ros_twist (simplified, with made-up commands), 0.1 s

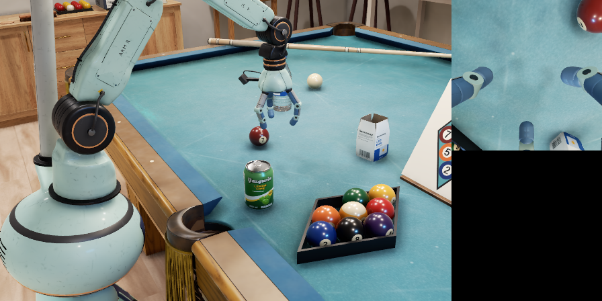R 498 31 139, 0 -1 -100, 97 26 0, 79, tips 0 -47 146, 41 24 147, -41 23 147. Base. Camera -173 -1098 664, 37 83 -42, 90 -43 -6

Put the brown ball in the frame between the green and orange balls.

twist: {linear: {x: 0.034, y: 0.235, z: -0.025}, angular: {x: 0.00, y: 0.00, z: 0.00}}
gripper: {position: 0.079}
thumb: {thumb_x: 0.000, thumb_y: 0.000, thumb_z: 0.000}
index: {index_x: 0.000, index_y: 0.000, index_z: 0.000}
middle: {middle_x: 0.000, middle_y: 0.000, middle_z: 0.000}
cmd_vel: {linear: {x: 0.000, y: 0.000}, angular: {z: 0.00}}
